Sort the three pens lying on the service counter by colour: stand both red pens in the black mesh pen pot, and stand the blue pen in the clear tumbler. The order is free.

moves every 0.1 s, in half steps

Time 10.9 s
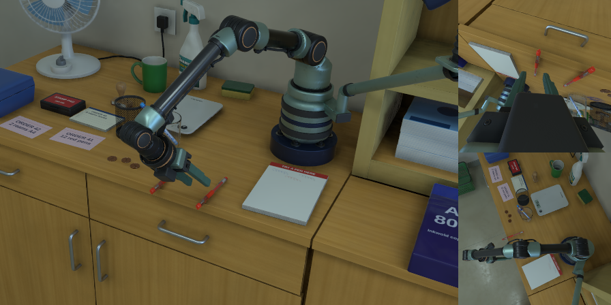C530 R492675519548571551414528542036

R503524494501496496500
hold
hold
hold
hold
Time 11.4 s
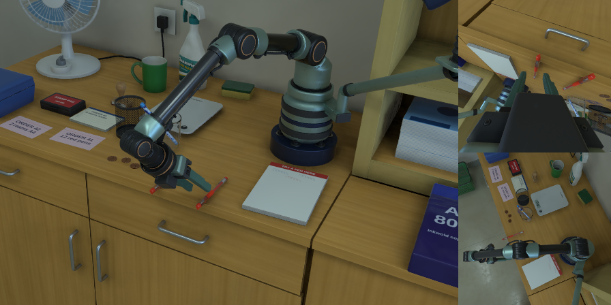C530 R492676518548571551414529541036

R501512499
R504524498500498500500
R507534495
R508538494501500501500
R508536494503500503500
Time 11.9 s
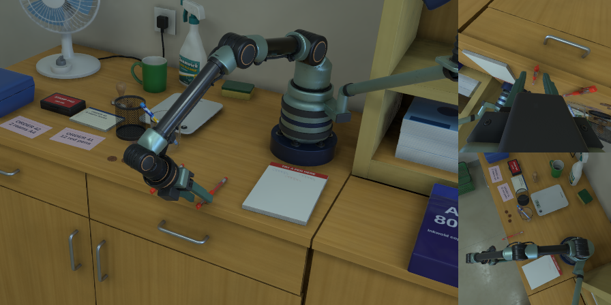C530 R493684517548571552413528541036

R507530495
R504524498501502501500
R503516497501502501500
R501508499
hold
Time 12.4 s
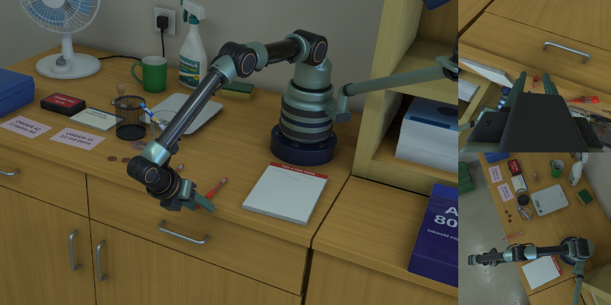C530 R494689517547570553413527541036

hold
hold
R500500500500500500464
hold
hold
hold
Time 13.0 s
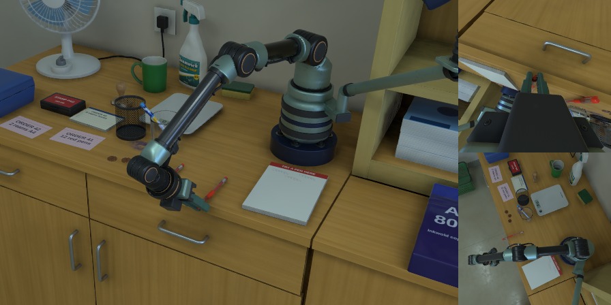C530 R494689517547571553413527541010

hold
hold
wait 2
R497474503497502503500
R495446506496504507500
R485420516492510512500
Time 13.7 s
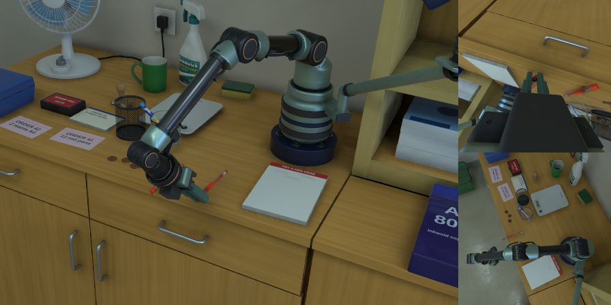C530 R494683517546573551413525542010

R477406531489516515500
R466404542487522520500
R462410550484526523500
R458416557484530526500
R453426560484532529500
